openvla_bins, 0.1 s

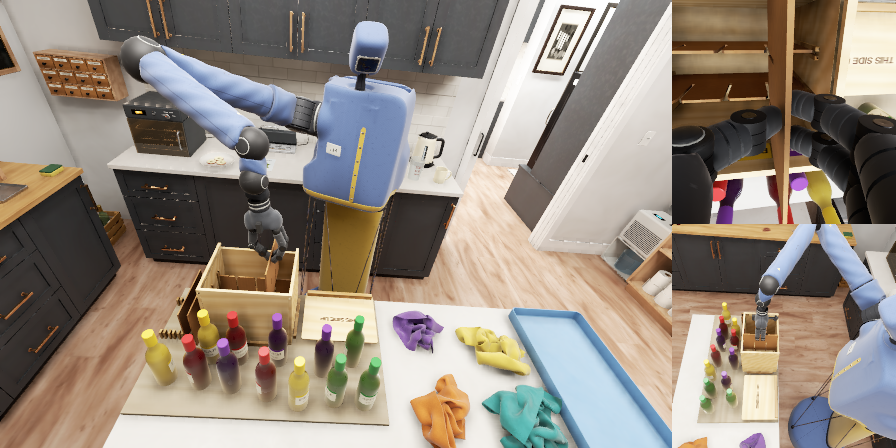R -206 98 975, 6 82 57, 100 -2 -8, 0, tips 0 -12 176, 15 9 177, -15 11 177. Base. Camera 1016, 9 -80 -59

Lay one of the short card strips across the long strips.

127 138 136 128 128 129 0 128 128 128 128 128 128 128 128 128 128 128 128
